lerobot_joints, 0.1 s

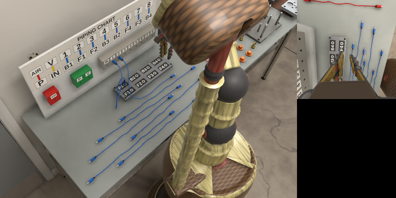R joints 13 8 39 87 -3 45 59, 571 -133 166, 1 -4 -100, -94 -35 1, 23. Torso joints 266. Base. Camera -272 497 1287, 48 -30 -83, -50 -86 2
{"j1.pos": 12.9, "j2.pos": 7.5, "j3.pos": 39.2, "j4.pos": 87.1, "j5.pos": -2.8, "j6.pos": 45.1, "j7.pos": 58.7, "grip.pos": 17, "t1.pos": 266.0, "forward.pos": 0.0, "left.pos": 0.0, "turn_left.pos": 0.0}

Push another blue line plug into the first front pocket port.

{"j1.pos": 16.4, "j2.pos": 9.2, "j3.pos": 40.2, "j4.pos": 86.5, "j5.pos": -3.1, "j6.pos": 42.7, "j7.pos": 64.0, "grip.pos": 17, "t1.pos": 265.9, "forward.pos": 0.0, "left.pos": 0.0, "turn_left.pos": 0.0}
